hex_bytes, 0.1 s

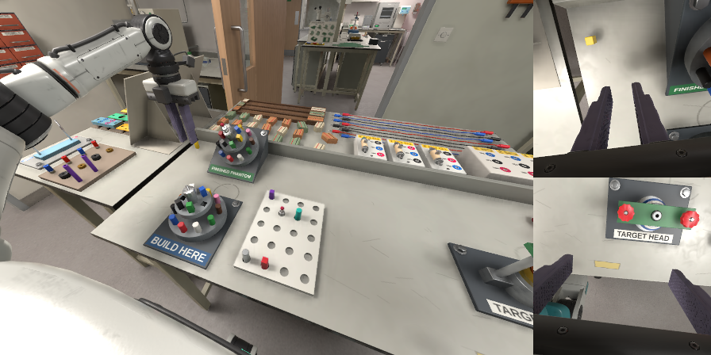R 399 177 48, 0 100 0, 93 0 -36, 128. L -248 293 496, 1 100 -2, 95 -1 -30, 27. Base. Head 21 43. Camera 380, 0 68 73, 100 0 0

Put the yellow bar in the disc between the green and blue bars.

8008008008008008000008EA7978457FD7F577DCA4800800800800800
